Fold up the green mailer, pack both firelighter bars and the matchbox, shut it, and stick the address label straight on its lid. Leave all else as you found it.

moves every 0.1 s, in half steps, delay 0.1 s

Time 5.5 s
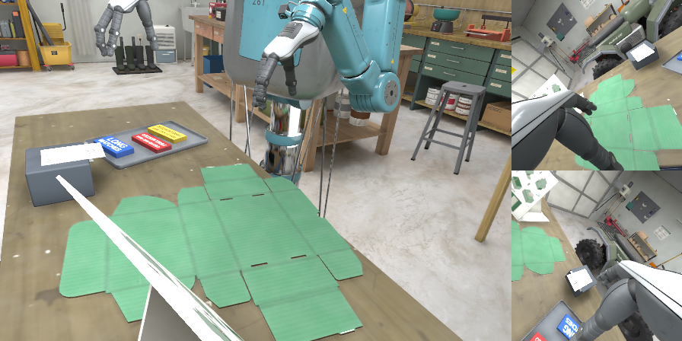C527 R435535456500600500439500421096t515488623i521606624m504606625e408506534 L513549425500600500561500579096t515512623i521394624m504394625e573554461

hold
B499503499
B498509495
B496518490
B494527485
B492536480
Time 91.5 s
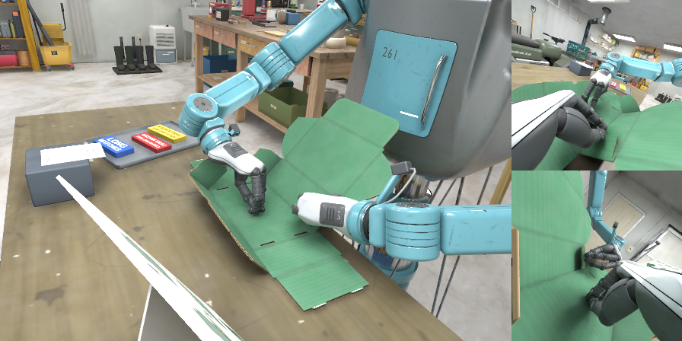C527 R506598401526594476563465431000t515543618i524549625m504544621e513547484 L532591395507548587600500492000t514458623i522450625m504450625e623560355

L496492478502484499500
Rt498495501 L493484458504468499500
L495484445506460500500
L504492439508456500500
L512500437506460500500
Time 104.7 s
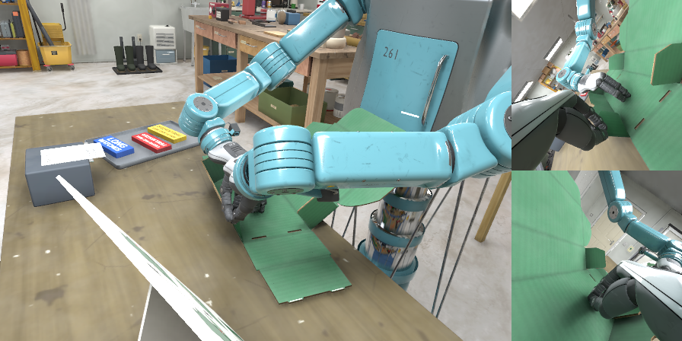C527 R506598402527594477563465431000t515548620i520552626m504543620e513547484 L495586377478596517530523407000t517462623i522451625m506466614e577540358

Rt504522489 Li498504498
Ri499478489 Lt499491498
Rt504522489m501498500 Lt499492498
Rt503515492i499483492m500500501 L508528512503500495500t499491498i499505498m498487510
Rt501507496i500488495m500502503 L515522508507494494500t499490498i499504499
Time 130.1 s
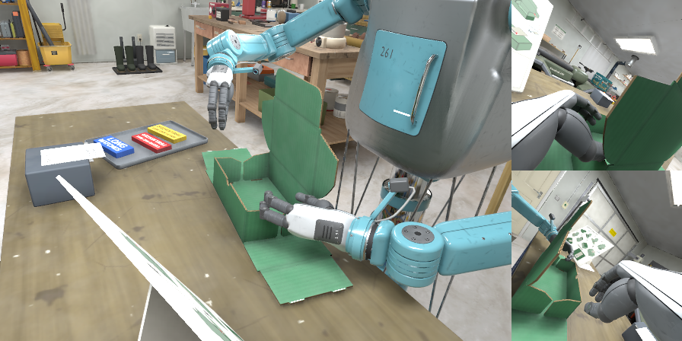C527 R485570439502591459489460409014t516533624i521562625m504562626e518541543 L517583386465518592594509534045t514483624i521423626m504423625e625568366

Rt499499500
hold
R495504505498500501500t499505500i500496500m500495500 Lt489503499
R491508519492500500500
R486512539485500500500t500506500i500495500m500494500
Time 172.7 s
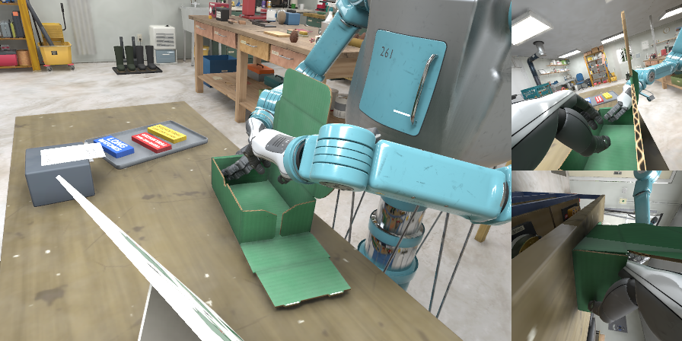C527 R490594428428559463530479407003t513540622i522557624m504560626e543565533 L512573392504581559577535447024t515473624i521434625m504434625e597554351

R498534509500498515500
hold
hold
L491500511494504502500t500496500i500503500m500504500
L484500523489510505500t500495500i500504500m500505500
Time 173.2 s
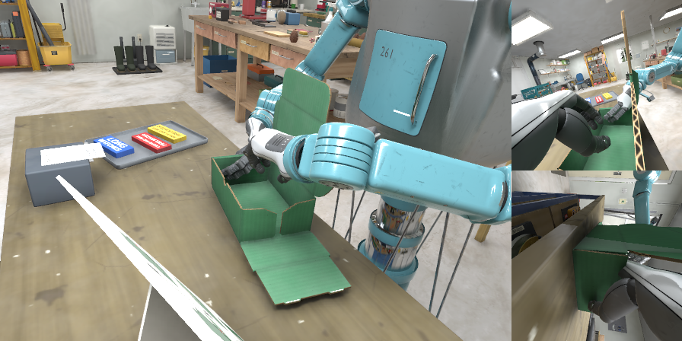C527 R490594428428559463531479407003t513540622i522557624m504560626e542565534 L511573393504581559577535447024t515473624i521434625m504434625e596554351

L474498542481516507500m500505500
L466500557474522509500t500496500i500504500m500505500
L458500567470526512500t500496500i500504500m500505500
L457500572469526515500t500496500i500504500m500505500
L458498574467526515500t500496500i500504500m500505500
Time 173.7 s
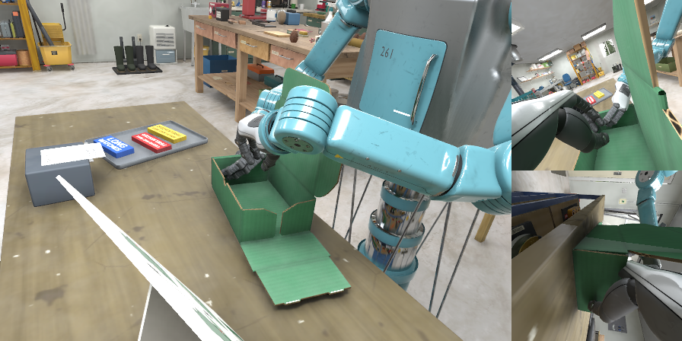C527 R490594428428559463531479407003t513540622i522557624m504560626e542565534 L505573404505591541564528429011t515466624i521439625m504441625e584551355

L458498574469528515500t500496500i500504500m500505500
L459500571470526512500t500496500i500504500m500505500
L464502564472524512500t499496500i500505500
L472500549478518510500t499496500i500505500
L480500532485512506500t500498500i500502500
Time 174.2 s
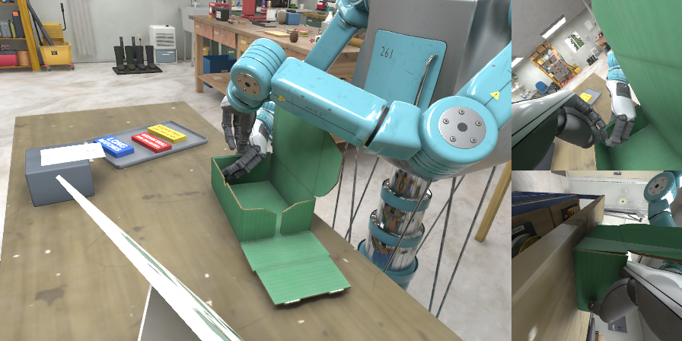C527 R490594428428559463531479407003t513540622i522557624m504560626e542565534 L494573422500599513542512410000t516461624i521445625m504449626e565543367

L490500515493506504500t501492497i500505498m500503498
Lt502481492i499512494m501507496
Lt504471486i498519491m501510495
Lt503479490i499514493m501507496
L498500499t502484493i499511495m500504498
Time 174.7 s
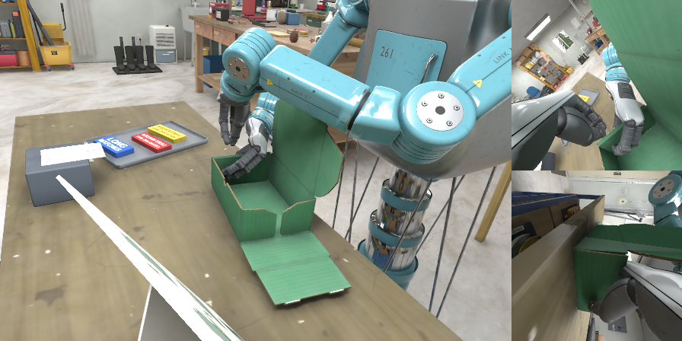C527 R490594428428559463531479407003t513540622i522557624m504560626e542565534 L492573426497600506536507407000t515456623i521449625m505452624e562541371

L499492490t501492496i498505497m499500499
R500532506502500516500 L499482475t500505500i498496500m499492501
R500532506504498515500 L507476450504494501500t499514501i499489501m499487502
R500532506504498514500 L515476425507488502500t499514501i500489501m500488501
L527484408510482506500
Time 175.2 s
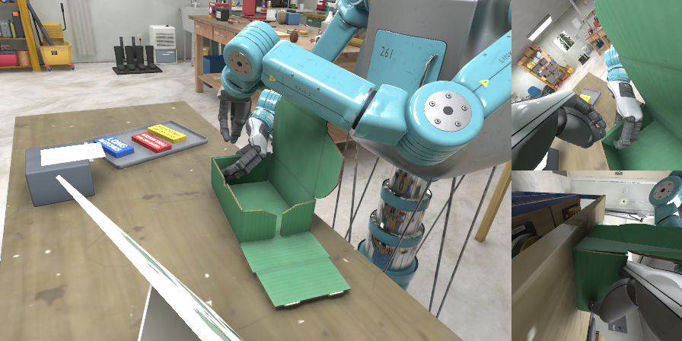C527 R490594428428559463531480407003t513540622i522557624m504560626e542565534 L492569421497600507538508408000t515459623i522445625m504445625e563540367

R500530506504500514500 L532490398512476507500i499497501
R500530506506498513500 L533492394514474506500i499500500
R499528504506498513500 L533494392514476506500t501500501
R499528504507498511500 L533498394515478508500e584504444
R501526504507498511500 L535504393517480508500t501499501i500501500m500501500
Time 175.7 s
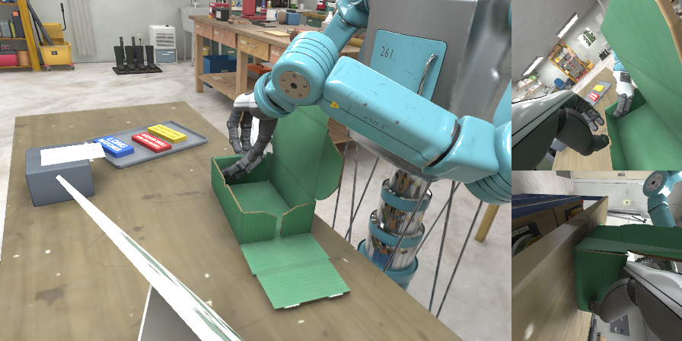C527 R490594428428560465532483407003t513540622i522557624m504560626e542565533 L501566394488598517555521419017t514469624i521437626m504438625e583545349

R501526504509498510500 L537516394522486511500
R501524502508498508500 L538528396525490514500
R501524502508500508500 L538534396525492516500
R501522502508500508500 L538536396525494516500
R502522501 L537542399525494516500
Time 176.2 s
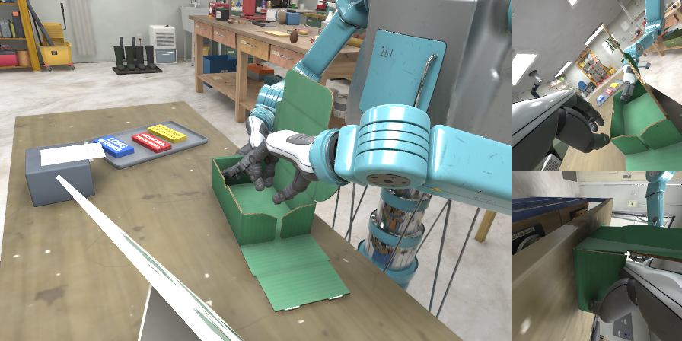C527 R490594427428561467533489406003t513540622i522557624m504559626e540565532 L511570367473590534561543433015t515469625i521438626m504438625e605548342

R502522501505500505500 L534550406523496516500
R502522501505500505500 L526562420518498514500
R502520501505500505500 L516566436516500512500
R502520501505500505500 L509554456511500509500
R502520499505500505500 L503538474506500507500
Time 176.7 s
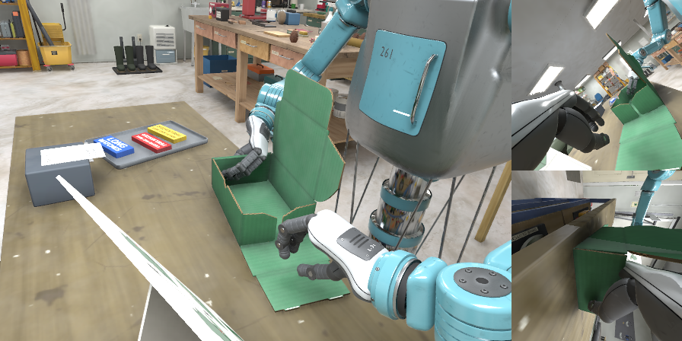C527 R490594427428562469533492406003t513540622i522558624m504559626e540564531 L519583344460577550555564446015t515469625i521438626m504439625e605551344

L501520487
hold
hold
hold
hold
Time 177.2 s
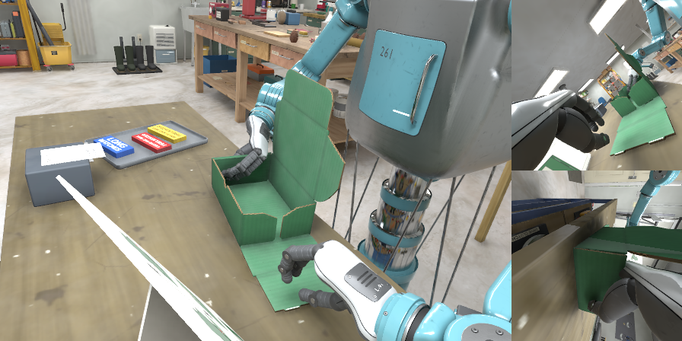C527 R490594427427562469534493406003t513540622i522557624m504559626e539564531 L520587340457574552553567448015t515469625i521438626m504439625e600550345

hold
L499502498
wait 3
L494518493
L491534490
L492538492
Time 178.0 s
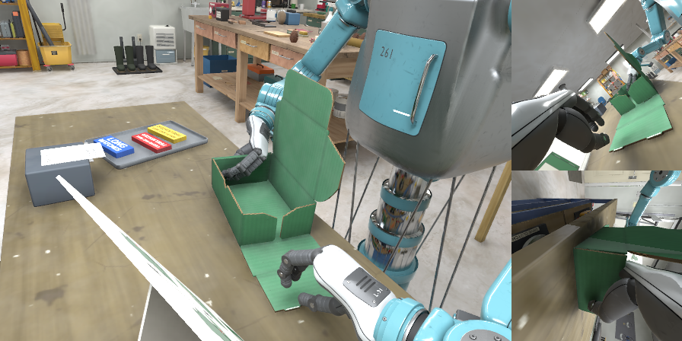C527 R490594427427562469534493406003t513540622i522557624m504559626e539564531 L519590339457574552553567448015t515469625i521438626m504439625e599549345

L493536496
L491524505
L490512515
L491506519
L491500521
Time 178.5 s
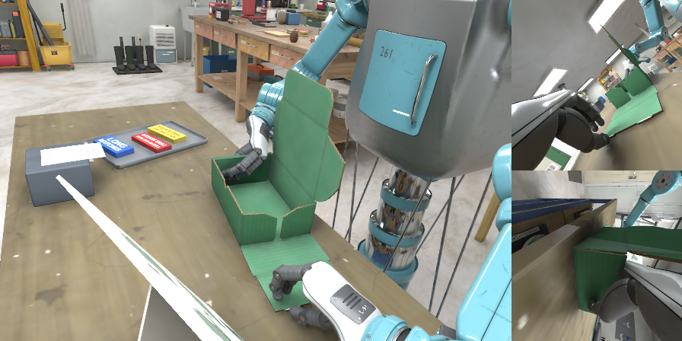C527 R490594427427562469534493406003t513540622i522557624m504559626e539564531 L517596341457574552553567448015t515468625i521438626m504439625e590547347

L492494523
L489488528t502497499
L487470535
L482452540502502499500t506488498
L481440551498502494500t510482497e540508493
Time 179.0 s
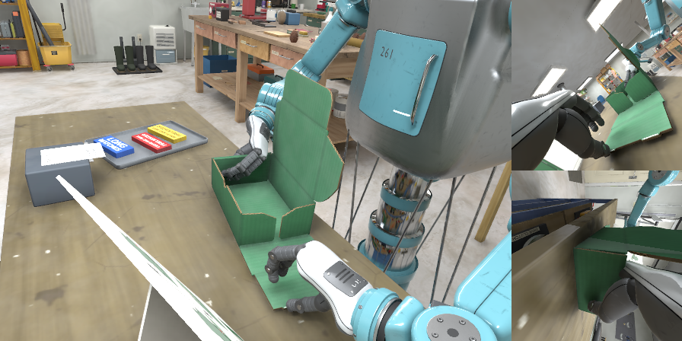C527 R490594427427562470534493406003t513539622i522557624m504558625e539564531 L515591346458576550554565447030t506484625i521438626m504439625e598552348

L476438563492502488500t514476497
L473446576487502483500t516473496
L470458579484500479500t517475495
L475464559487498483500t506493499
L485470535490500486500t497506502
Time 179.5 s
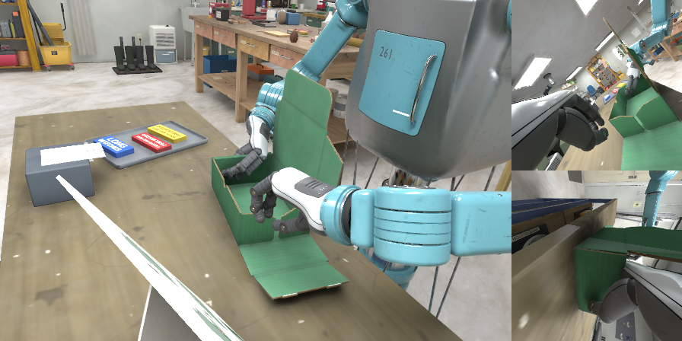C527 R490594427427562470533493406003t513539622i522557623m504558625e540565531 L510576361470587539562549439005t521458621i521438626m504439625e605551344

L492484517494500493500t494510503
L495494505
Lt497505501
hold
L499502496
